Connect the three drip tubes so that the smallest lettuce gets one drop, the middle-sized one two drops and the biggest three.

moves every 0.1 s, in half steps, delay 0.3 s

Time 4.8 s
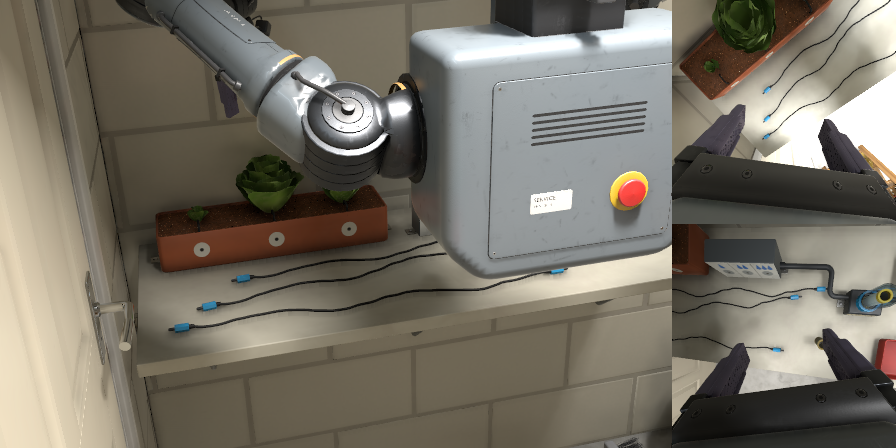C525 R610627624477593529588507546094e670530550 L456609604507599513582502443094e439536521

hold
R500496500 L500496500
R500484500e500484500 L500484500e500484500
R500468500e499468502 L500468500e500468500
R499456502e500458500 L499456502e500458500
R500450500e499454496 L500450500e502454501
R500450500e499456496 L500450500e502456499
R500458500e501460498 L500458500e500460500
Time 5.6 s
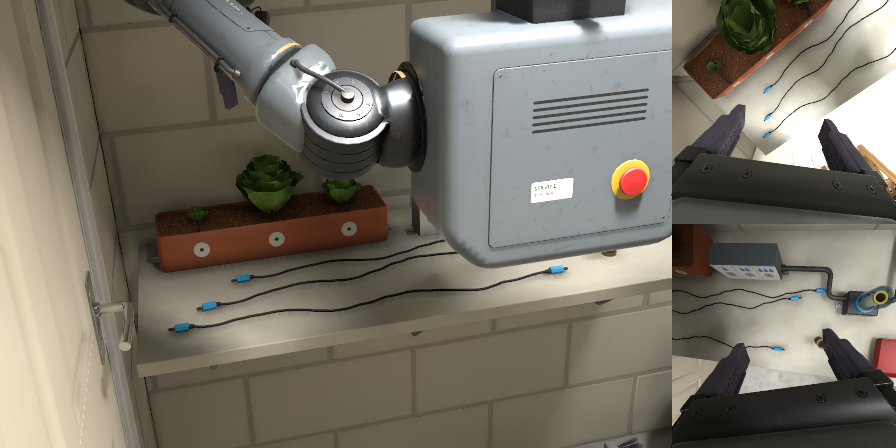C525 R610621624477593529588507546094e670527550 L456604604507599513582502443094e439533521

R500464500e499462502 L500464500e500462500
R500462500e500462500 L500464500e500460500
R500464500e500462500 L500464500e500462500
R500464500e500462500 L500464500e500462500
R500464500e500462500 L500464500e498464499
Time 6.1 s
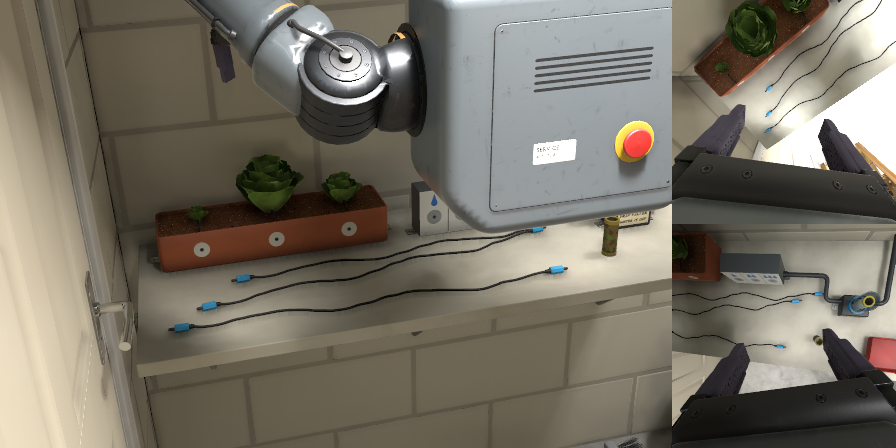C525 R610609624477593529588507546094e670515550 L456592604507599513582502443094e440521521

R500468500e501464502 L500468500e498466501
R500482500e500474506 L500482500e496474501
hold
hold
hold
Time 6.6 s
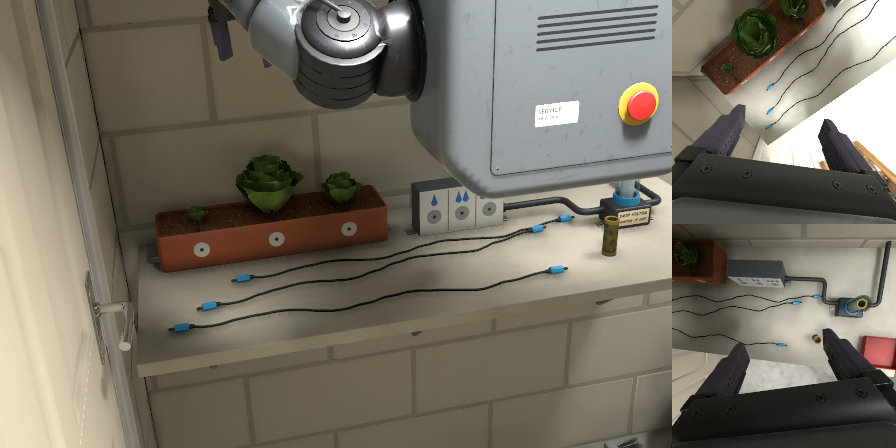C525 R610599624477593529588507546094e670504550 L456582604507599513582502443094e439510521

hold
hold
B504502500
B515507500
B526513501
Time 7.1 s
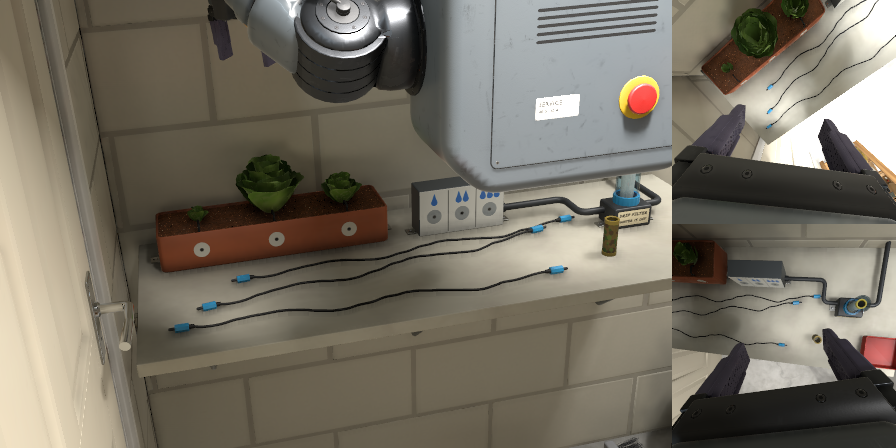C525 R610599624477593529588507546094e670503550 L456582604507599513582502443094e439509521

B531515501
B526513501
B513506501
hold
hold
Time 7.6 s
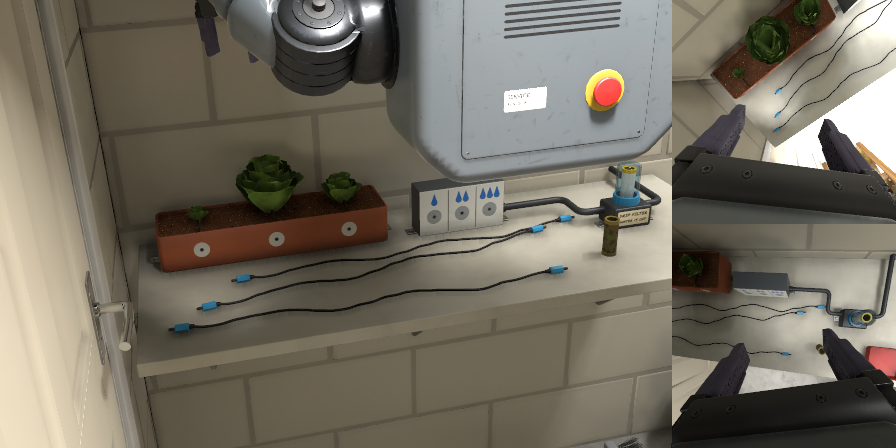C525 R602599634477593529588507546094e663503559 L448582613507599513582502443094e432509529

hold
hold
hold
R506512493503506503460 L491522516508494500460
R513528485506512508460 L481548534517490499460
R521542477509516513460 L474570546523484499460
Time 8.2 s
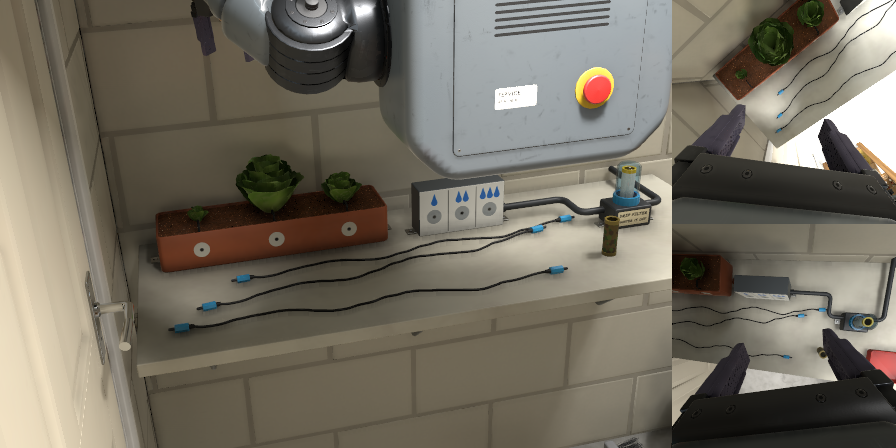C525 R601599635477593529588507546094e661503562 L447582614507599513582502443094e430509532

R526548476512520514460 L468582559531480501500
R529558471514524517465 L463598568537476501460
R531564467515526519500 L457606575540474499465
R531564467516526517500 L457604573541474502500
R530562469516526517500 L459598567541474504500e483586507
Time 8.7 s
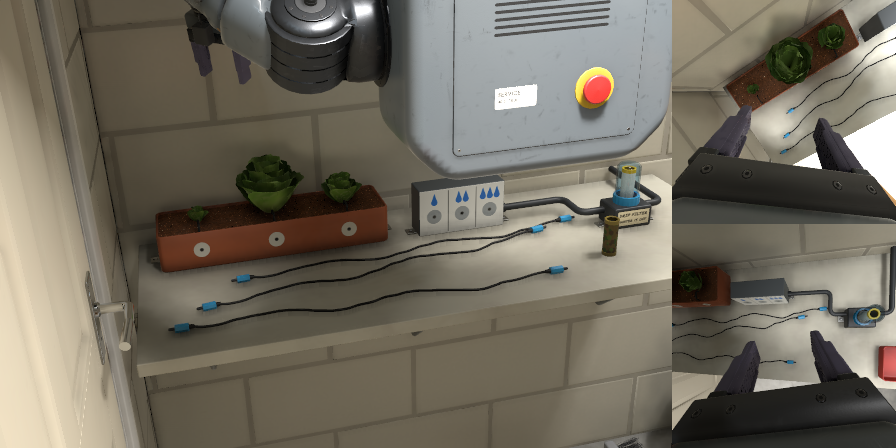C525 R605608631474588538592512536058e671512557 L441596624504595531588511454073e424519531

R518570474514528515500 L456600562545472503500e485594502
R506580481513532512500 L450602554549472502500e489596501
R506580487512534510500 L446590534551470503500e495586494
R502578488510532507500 L447578511549470502500
R497580491508534502500e483650451 L459568484549470498500e493590481
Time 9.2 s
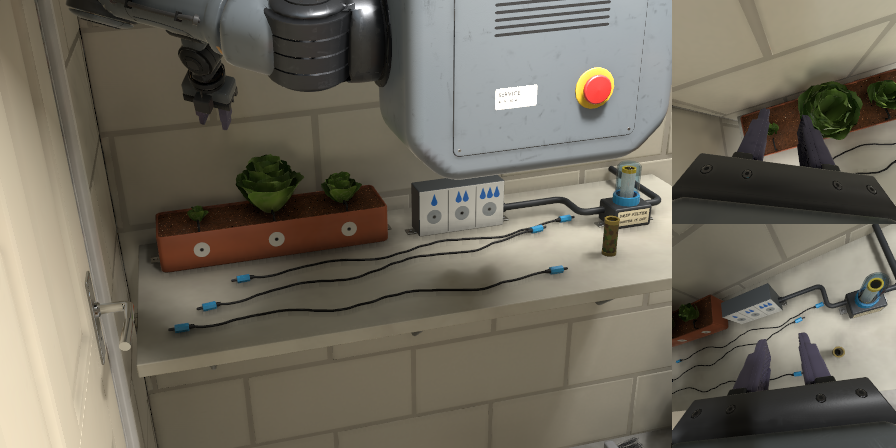C525 R613626623472577557596524514038e689543542 L430625644491577563596524484038e418542533

R490580499504536499500 L477560458547470495500e497590470
R483576501499538498500 L495556425542466494500
R479574500494538498500 L510552398538462491500e505578468
R480568496490540497500 L512550383531454486500
R484560491487540496500 L509548380524446482500
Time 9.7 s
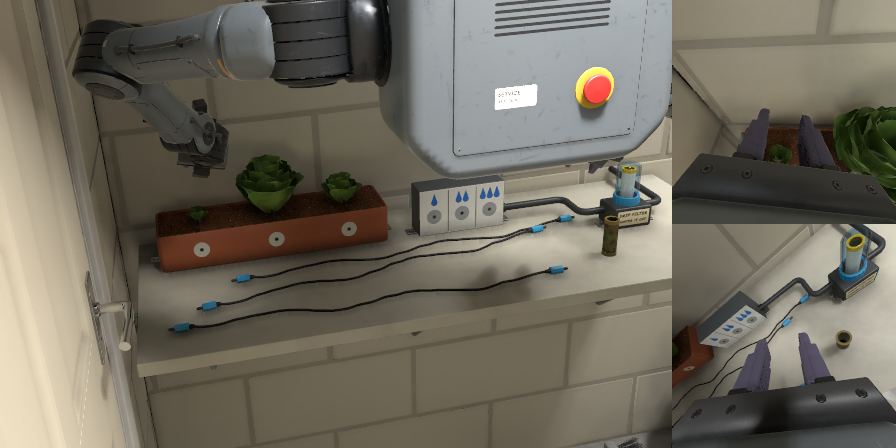C525 R612648620490571570595529485038e686582530 L418646644470543585595522523038e417566529

R481552488485540493500 L508542381518438482500
R482548482486542492500 L512542376510434482500
R482544476488544492500 L513544374500432479500
R482540470490544491500 L510544378495430475500
R481536465491544489500 L506548383490432472500
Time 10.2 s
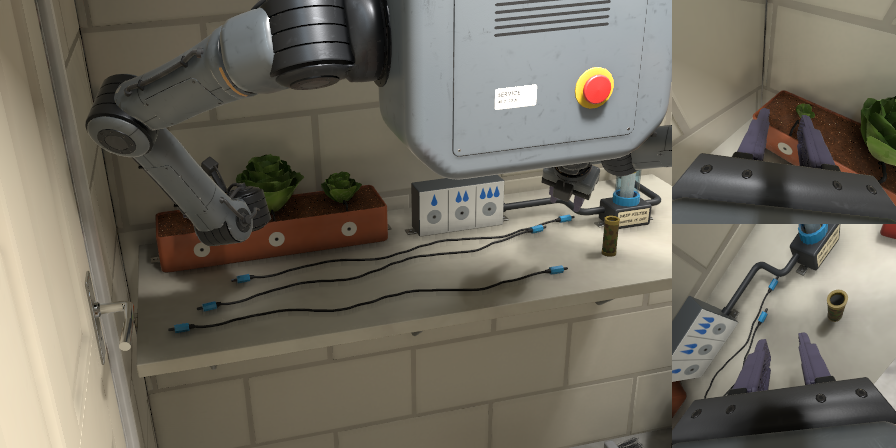C525 R606667618518577561583522448038e669607533 L420659613436528572575500567038e422584526

R482534463489544488500 L505554387486436469500e498554439
R480534463488540490500 L499556398487444467500e501564419
R481534465490536491500 L492556414491452468500e514568419
R487530473494530492500 L489554438492464470500e527570423
R489526480495522494500 L489548461493474473500e538568428
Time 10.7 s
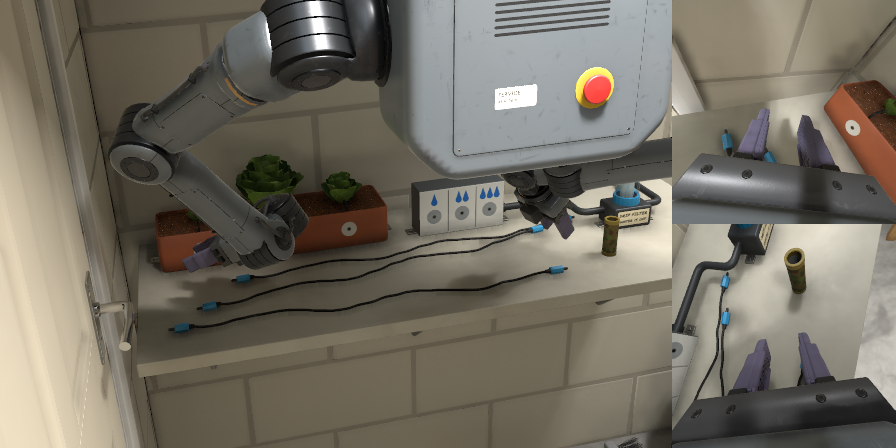C525 R602678610547579539555508417038e653615547 L423672580416550520520493598038e426595522

R495516490497512497500 L488530478496484484500e531546451
R499506498 L492510491498494493500e512516481
Le501502498
R500500500
L500500500
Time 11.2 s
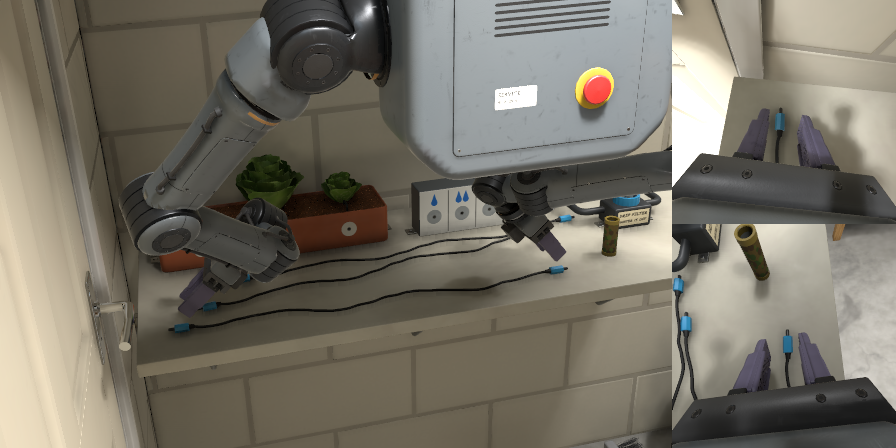C525 R598685603559578521533500406038e641621548 L420685564429570491487500599038e433612503

R504518501501500498500 L496518499501500502500
R508542500501502498500 L492540500501502504500e535532479
R509548498501502498500 L494548498
R504540499 L497542497
R499524502 L498526499
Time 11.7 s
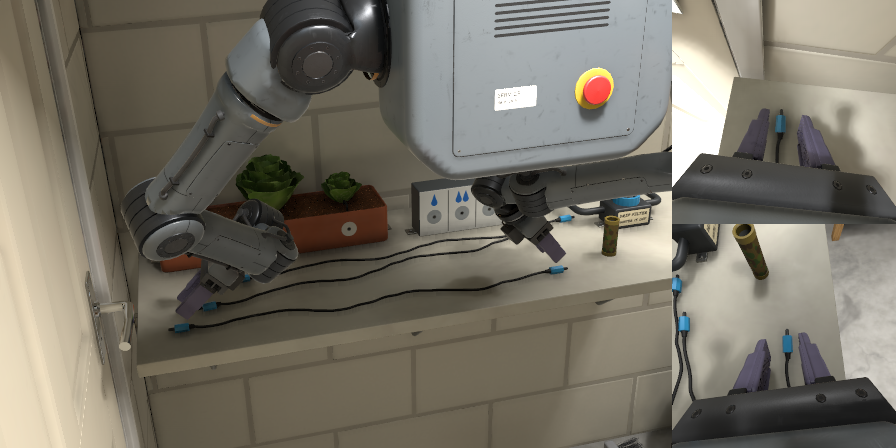C525 R598687603560578521533500405038e641621548 L419687564430571491487500599038e435614502

hold
hold
R500500500500500500462 L499502502500500500463
hold
hold
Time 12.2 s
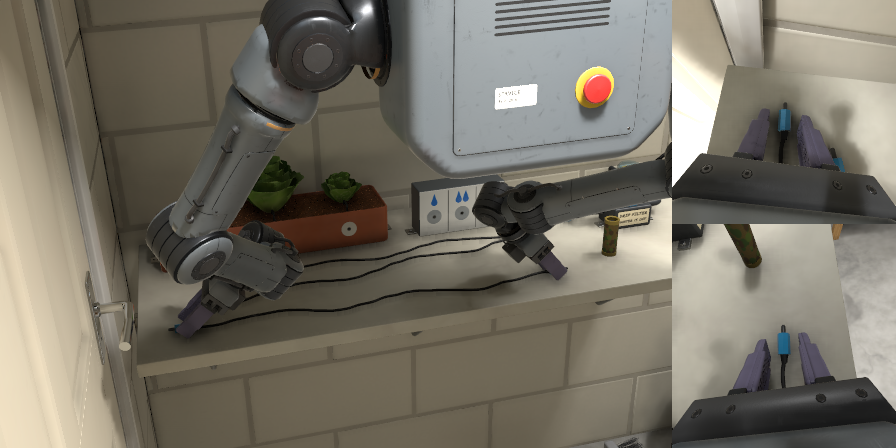C525 R599696603560577520532500405038e638622547 L418695564429570491488500599037e443620498

hold
hold
hold
hold
hold
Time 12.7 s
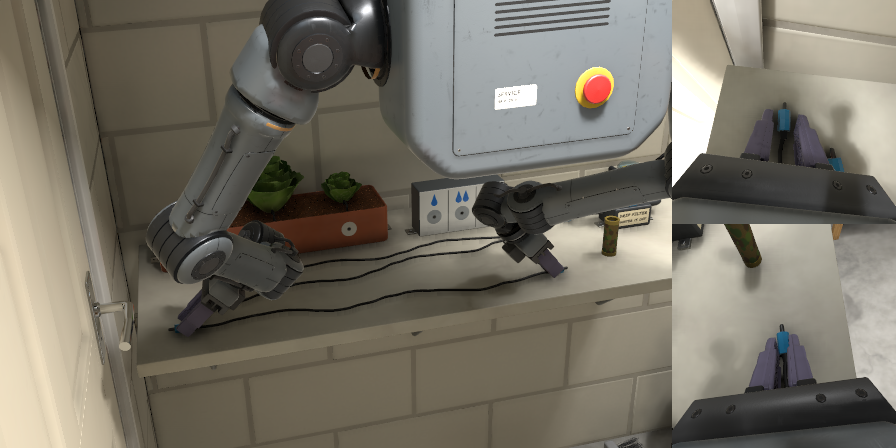C525 R599696603561577520532500405014e638622547 L418695564429570491488500599022e443620498

hold
R499486502500492500500 L503484505500510500500
R496464505500480500500 L509458513500526500500
R489456517500468500500 L533450535500538500500
R476460532500458500500 L567458562500548500500
R468466545500452500500 L590470581500554500500
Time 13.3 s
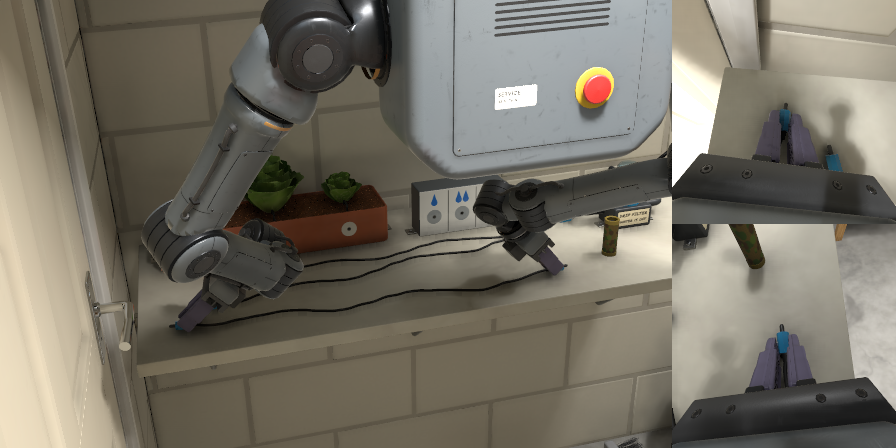C525 R599693604560577523536500407014e639622548 L419693565428570496494500600014e441619498

R460474551500450500500 L595478587500554500500e509502532
R458484550500450500500 L599484586501552498500e524514526
R455486551500450500500 L604488585501550498500e529518521
R453490553500450500500 L604490585500550500500e534520519
R453494553499450502500 L604494584500548500500
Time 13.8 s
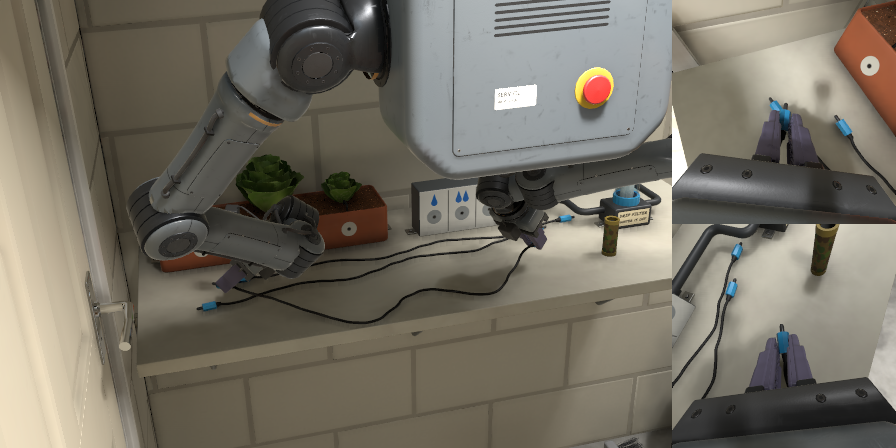C525 R591684614545577546571500430014e645616553 L439683584434569529540500592014e435613503

R452498548499450502500e502488513 L607500580501546498500
R451502546500450500500 L608504578501546498500
R446506547500450500500 L609508575501546498500
R448508547499450502500 L607508574501544498500
R451510544499454502500 L602510572500540500500
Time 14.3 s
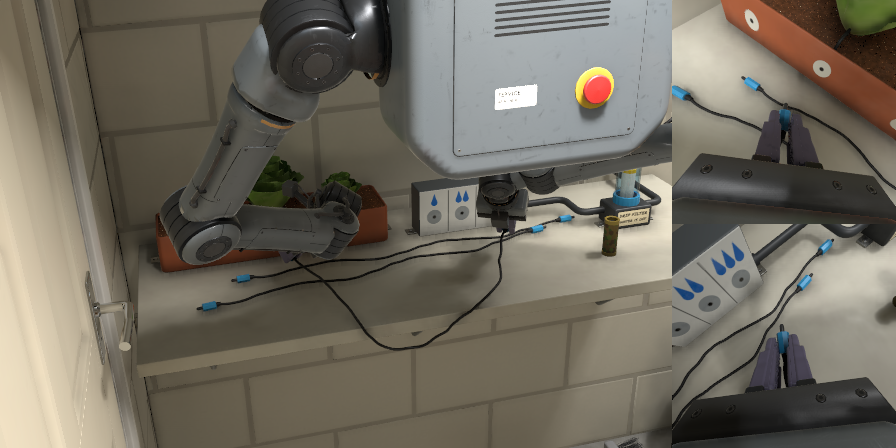C525 R578682628519577561596500471014e646612559 L469682607454570555577500564014e445619509

R458512542500458500500 L592512569500538500500
R467512540500468500500 L563512563501532498500
R480510538499480502500 L528514552501524498500e526504516
R489506522499490502500 L507510531500514500500
R498502508
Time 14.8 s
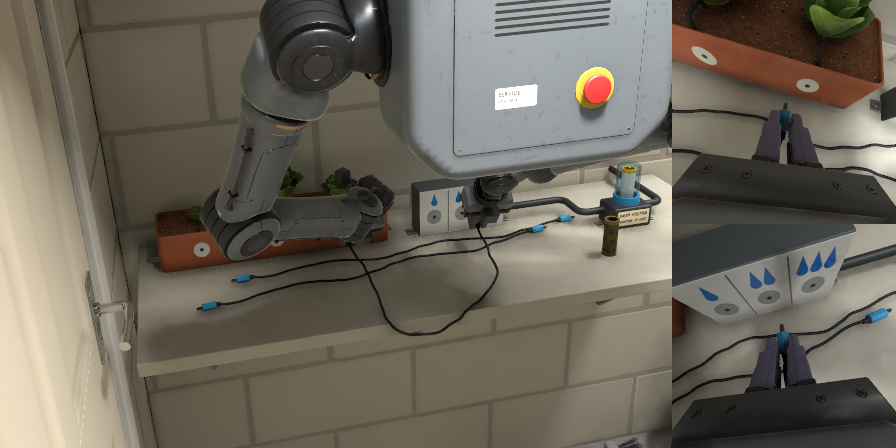C525 R565685641491577563599499515014e643608565 L497684628478569569595501530014e458622518

L498502501
hold
hold
R500502515500498500500 L498500506501502498500
R498502527500496500500 L497502511
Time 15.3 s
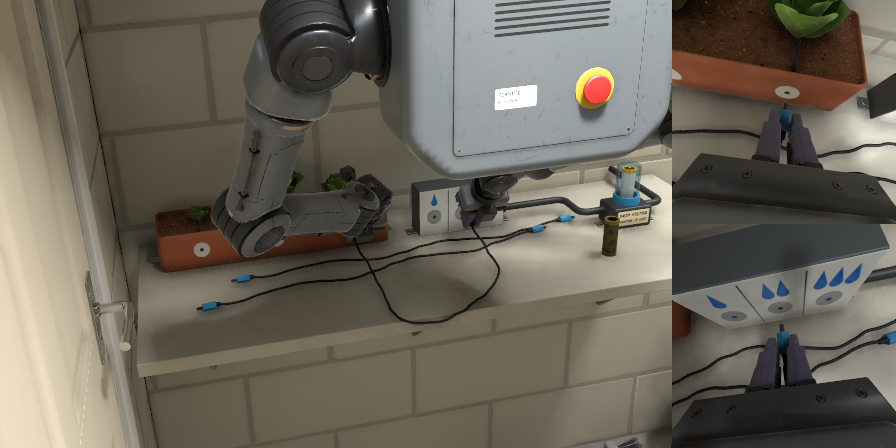C525 R562686645486577562598500521014e641607568 L499686633484569570598501521014e462623521

R496498526500496500500 L495500515
R495500515 L498500512
R497502510 L497502510
R497500510 L497500511
R498496514502500501500 L498498514
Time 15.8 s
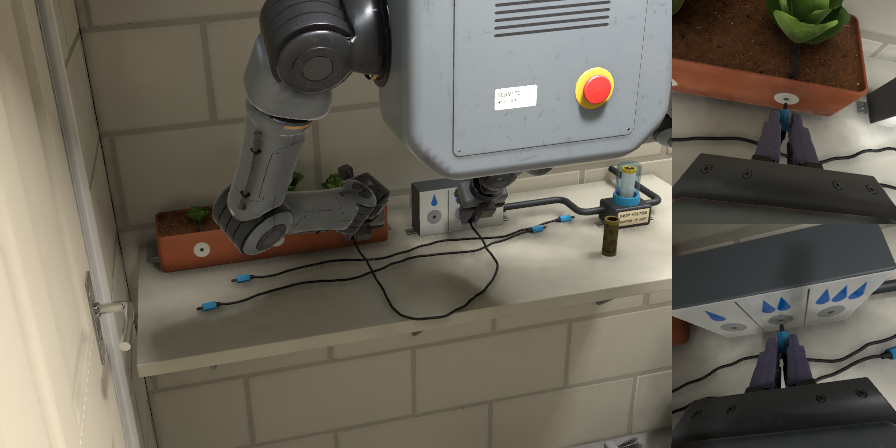C525 R562686650485577562597500524014e639607569 L498686636485569571598500521014e462622522

R497494516 L498496514502502501500
R497492524504500501500 L495492524504500501500
R493488536508500502500 L492488535506500502500
R491484543 L490484541
R491478552508502502500 L486480548508500500500
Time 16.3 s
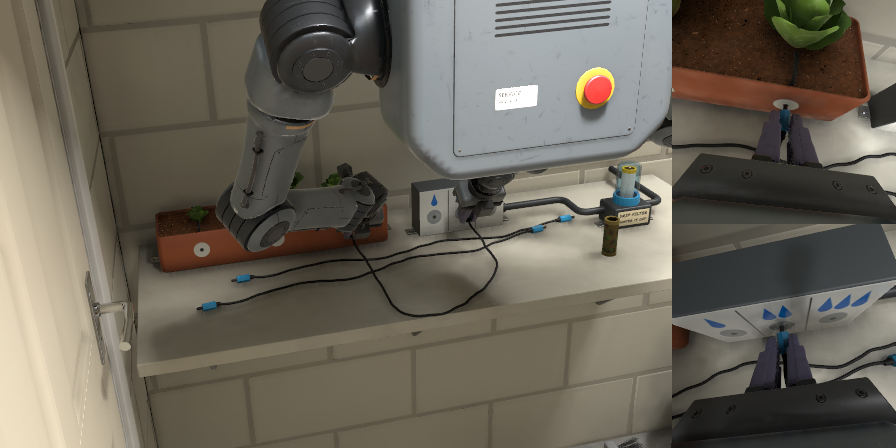C525 R562686652485577562597500524014e637607570 L498686638486569571598500520014e463622524

R489474557510502503500 L486476554510500501500
R488470561513502506500 L485472556512500502500
R490472562 L486472554
hold
R490476553 L484474552
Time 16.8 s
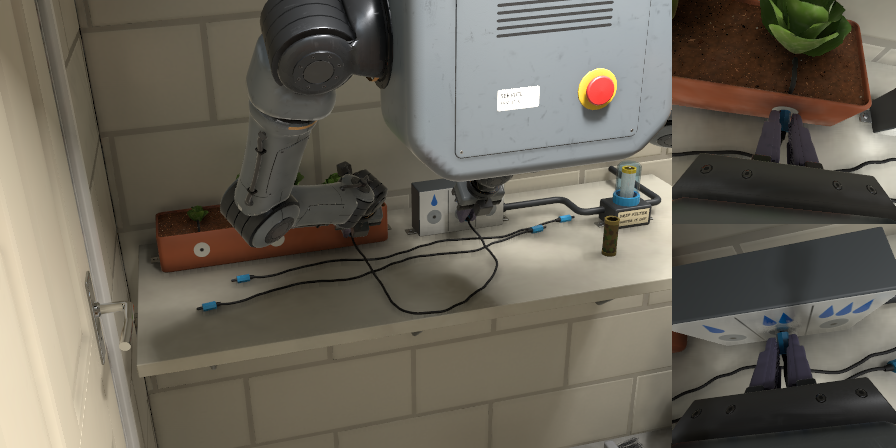C525 R561686654485577562597499524014e635606572 L497686640485570570598501520015e464620527

R491478550 L486478548
R493484536507502504500 L490484534509498498500
R497492518503502503500 L494490519504498499500
R499498504502500501500 L498498506502500499500
R500504494498500499500 L502502494500500500500
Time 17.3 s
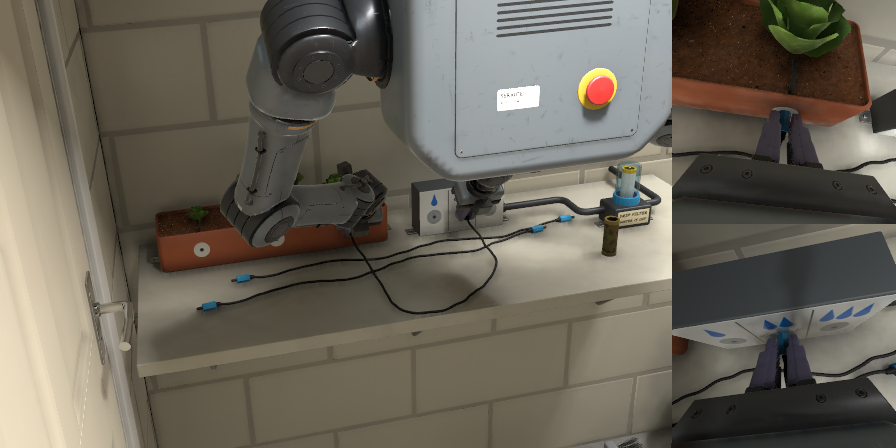C525 R561686654485577563597499524014e634606572 L497686640485569570598501520014e464620527

R500504492 L502504492
L502504492498500499500
R500504492
hold
R500504492498500499524 L502504492498500499524
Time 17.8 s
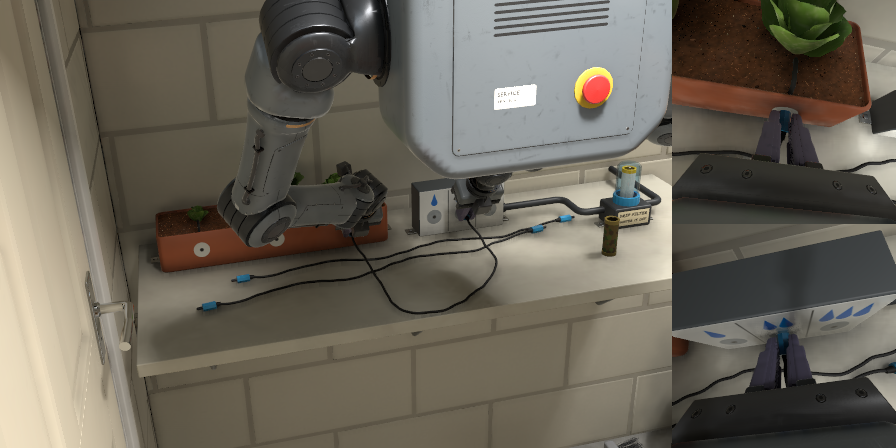C525 R561686654485577562597500523014e636607571 L497686640485570570598500520014e464621526

R499502496 L501502496500500500500
R498500499500500500500 L500500500
R499498502 L499498502
R501496504 L499496504
R502496501 L500496500
R502492494 L500490494
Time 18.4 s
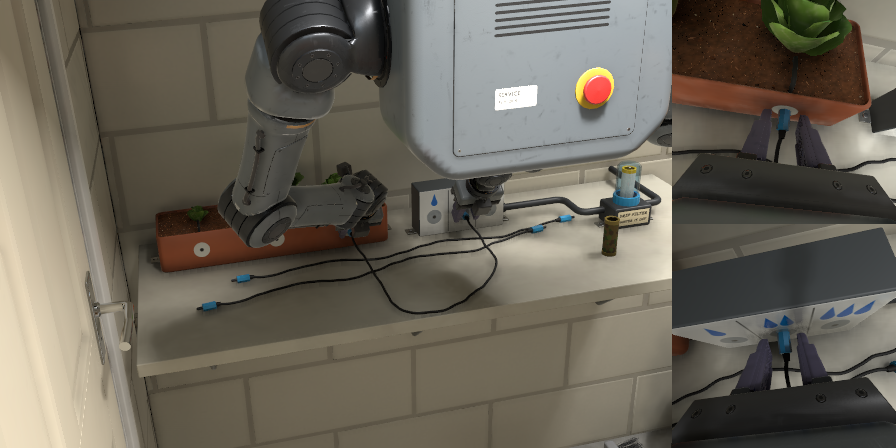C525 R561686654485577562597500523038e635607571 L497686640485569570598500520038e464621526

R505472485500504500500 L501472482500494500500
R511456472500514500500 L500454466500484500500e487504481
R536458465500532500500 L481458452500466500500
R563470465502548501500 L453472442500450500500
R589488475504554499500 L425488438502442501500
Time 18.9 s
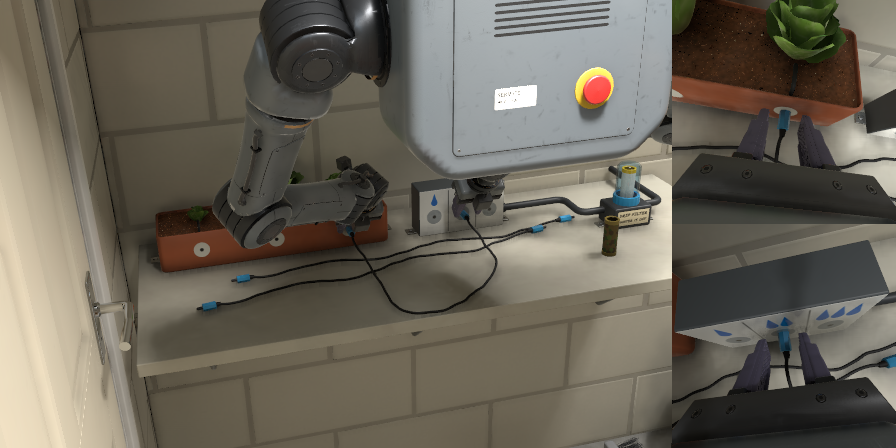C525 R562681652487577563598500521038e638606571 L497681638483569570597500524038e462621525

R606500488507556498500 L403500440501440502500
R611506500507558498500 L395508446501438502500
R605508511507558498500 L397508454501438502500
R598510521505558497500 L401510462501438502500
R590510527505556497500 L403510467501438504500
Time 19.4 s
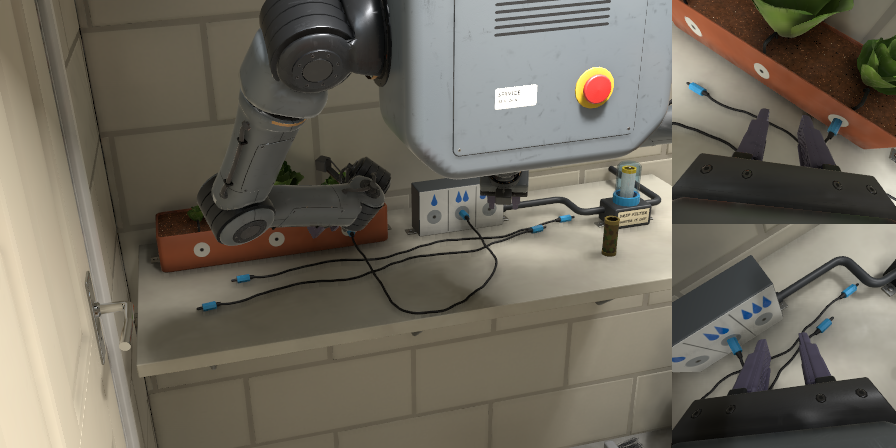C525 R584677645517574565597500474038e646607564 L479676622452569554575500567038e456619524

R582512533504556495500 L408512472499440504500
R576512539504556495500 L417514477499440502500e534500525
R563518542503554497500 L428518483501442502500e548502529
R550524542503550497500 L441524487501446502500e557502534
R524530539501540498500 L462530493499456502500e567500535
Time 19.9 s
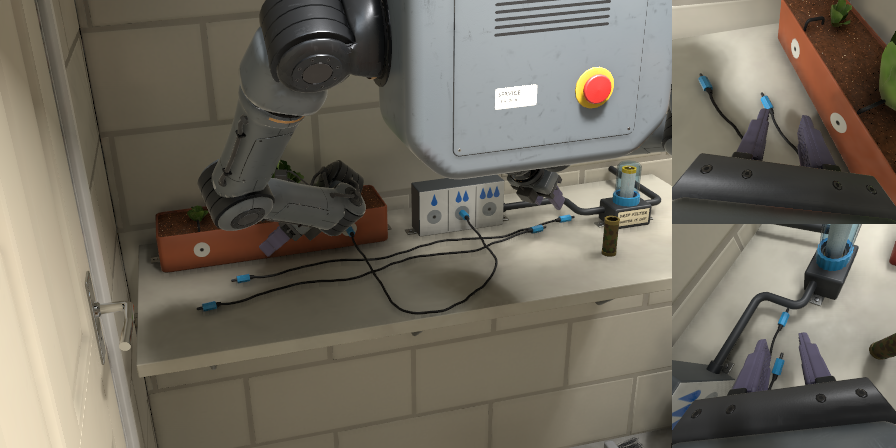C525 R610680652552571548569500427038e642610563 L453680612429568519526500597038e456615529

R503530532501528498500 L486532498500470500500e567496533
R497518518501514498500 L500520500500484500500
L500506500
hold
R498500501 L500500500
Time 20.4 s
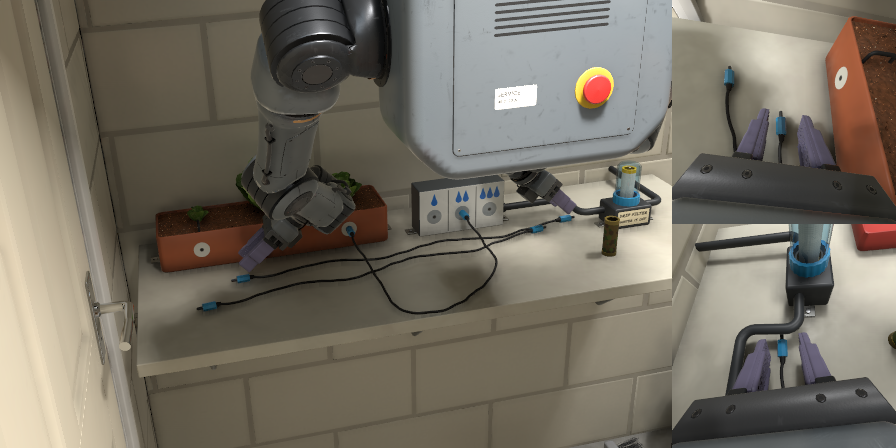C525 R618687662568569526536500407038e619609574 L443687609427567489485500599038e472615538

R499504504 L500504500
R501520511 L496518499
R504536516 L494534498
R501536511 L494536500
R499528504 L500528500
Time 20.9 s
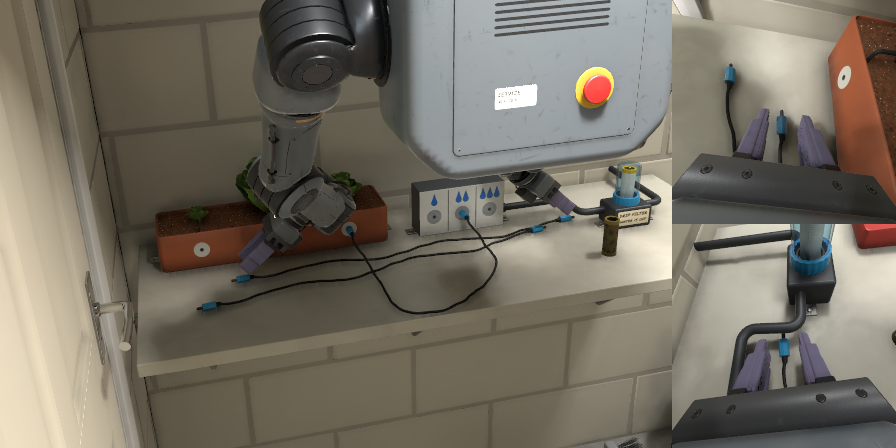C525 R618688662568569526536500407038e615608575 L442688609426567489484500599038e474615539

R500516500 L502516501
Re490496497
R504500499500500500500
Re504502499
hold
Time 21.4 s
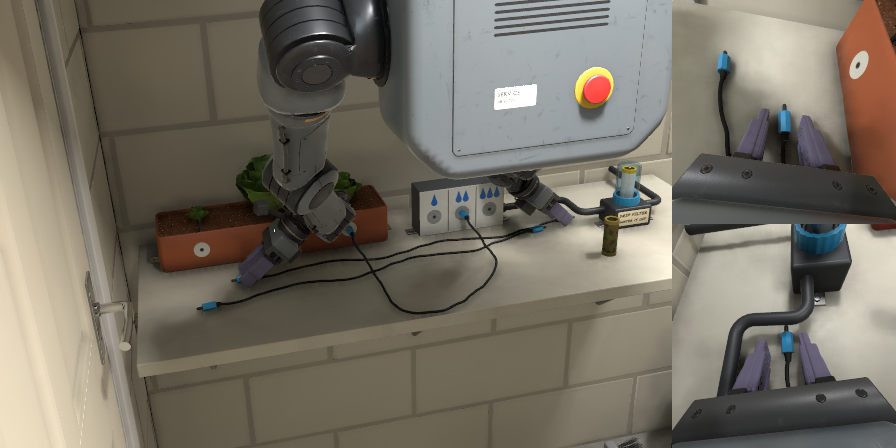C525 R618695664568569526536500407038e596602579 L441695609426567488484500599038e480615541

R500500500
R500500500500500500462 L501500498500500500462
R500500500
L500500500
hold
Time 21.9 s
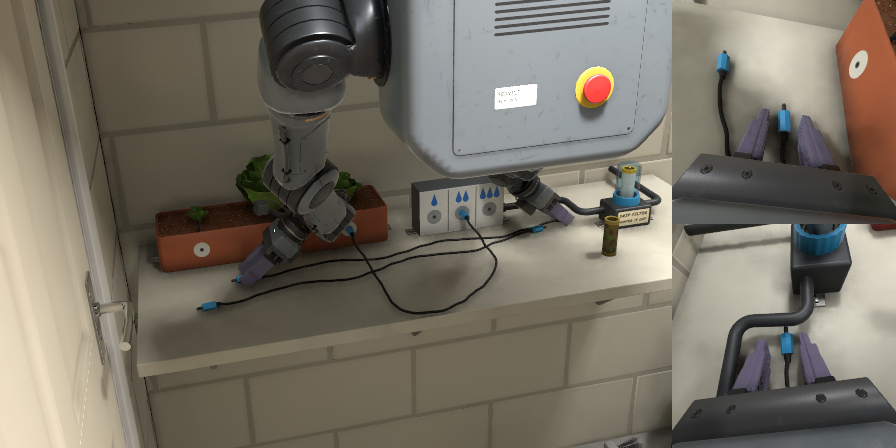C525 R619695664567569527537500407038e597603579 L442695609426567489485500599038e480615541

hold
hold
hold
hold
R498500499e507506498 L500498500
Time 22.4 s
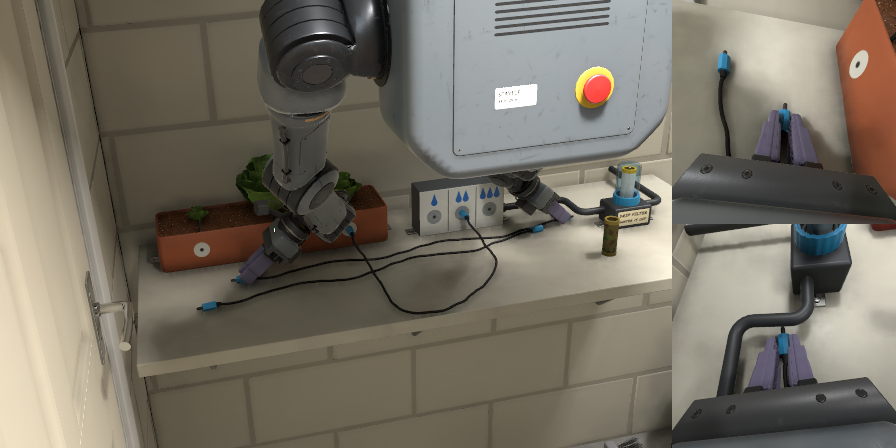C525 R619695664567569527537500407015e597603579 L442695609426567489485500599015e480615541

R488496492500498500500e539532480 L499486502500506500500
R477492485e559542470 L499476504500514500500
R471490477500496500500e550534473 L500472500500518500500
R470482481500490500500e550528473 L503472503500520500500
R475472480500480500500e573530466 L507472506500528500500
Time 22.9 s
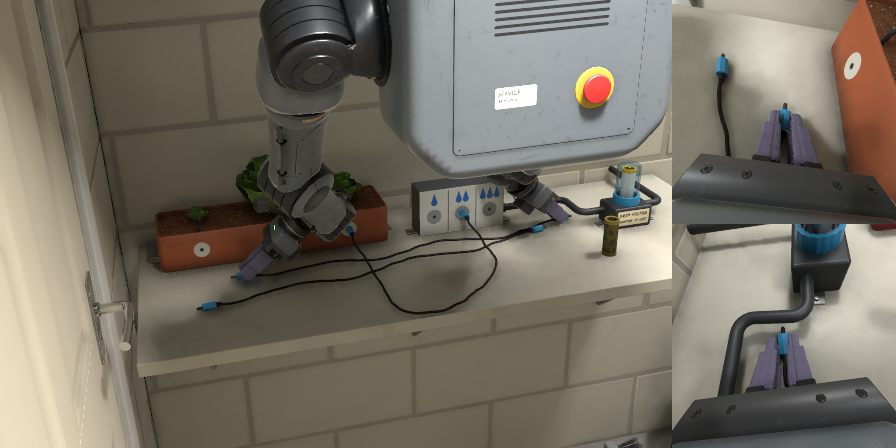C525 R617695663567569527537500407014e601606577 L442693610426567491488500599015e478615539

R479466479500470500500e586526463 L511478505498534499500
R480466477500462500500e589514466 L513480506498538499500
R475470478501454498500e594504466 L517480511500546500500
R473476473501446498500e596496466 L523482513502554501500
R470484468500442500500 L526486512500558500500
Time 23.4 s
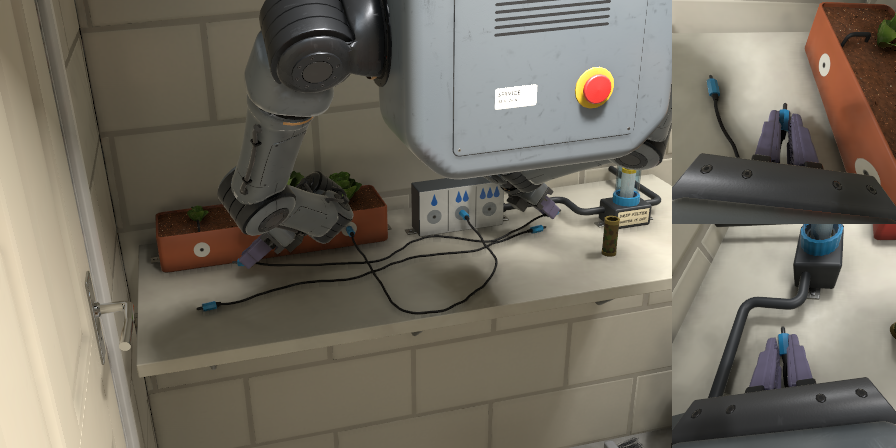C525 R610688657561569539554500416014e620614568 L443686611427567510514500599015e463618530

R466486473499440502500 L527490514500558500500
R456490479499440502500 L529494515502558501500
R447496482500442500500 L531498516502558501500
R436504485500442500500 L530504517501558498500e475502443
R428508491500442500500 L532510520501558498500e479498452
